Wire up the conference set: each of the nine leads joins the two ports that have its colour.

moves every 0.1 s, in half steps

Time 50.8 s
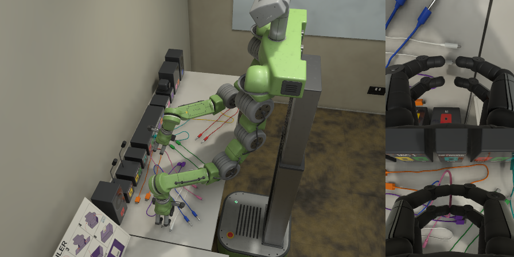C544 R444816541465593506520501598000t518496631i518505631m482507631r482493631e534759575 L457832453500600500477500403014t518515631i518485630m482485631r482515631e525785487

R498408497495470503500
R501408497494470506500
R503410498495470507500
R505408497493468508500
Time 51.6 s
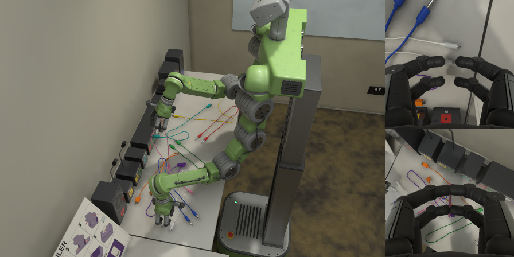C544 R445776538457588480472508596000t518496631i518505631m482507631r482493631e537750580 L457832453500600500477500403014t518515631i518485630m482485631r482515631e525785487

R511434499499476510500e491494505
R507458501499484507500e491500500 Le500494500
hold
hold
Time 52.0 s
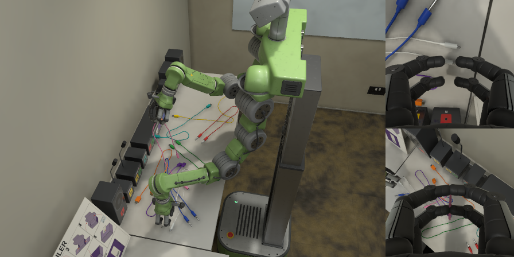C544 R446764537456585472456506590000t518496631i518505631m482507631r482493631e535749580 L457832453500600500477501403014t518515631i518485630m482485631r482515631e525784487

hold
hold
hold
hold
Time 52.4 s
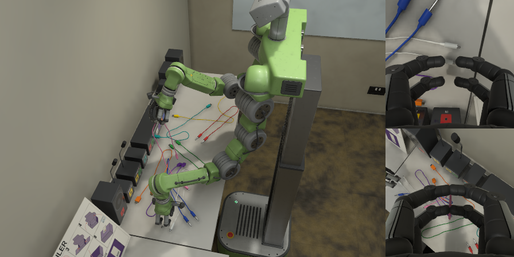C544 R446764537456585472457507590000t518496631i518505631m482507631r482493631e535749580 L457832453500600500477500403014t518515631i518485630m482485631r482515631e525785487

hold
hold
hold
hold
